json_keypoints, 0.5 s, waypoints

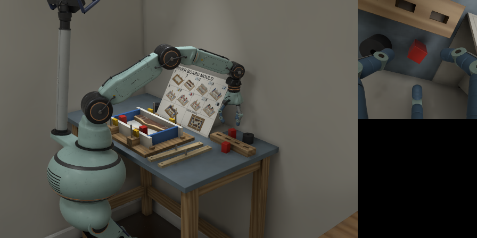R 596 -216 97, 0 0 -100, 25 97 0, 74, tips 0 -45 146, 39 23 147, -39 22 147. Base. Camera -955 -1598 931, 61 70 -37, 75 -66 0
{"arm": {"points": [596.4, -215.3, 217.1, 584.6, -261.3, 97.3, 608.0, -170.2, 96.9], "thumb": [0.0, -44.8, 146.4], "index": [39.1, 22.5, 146.7], "middle": [-39.3, 22.2, 146.8]}, "base": [0.0, 0.0, 0.000]}

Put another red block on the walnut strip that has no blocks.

{"arm": {"points": [595.6, -220.2, 192.1, 583.7, -265.8, 72.0, 607.7, -174.4, 72.1], "thumb": [0.0, -45.0, 146.4], "index": [39.4, 22.7, 146.7], "middle": [-39.6, 22.4, 146.8]}, "base": [0.3, 0.3, 0.000]}
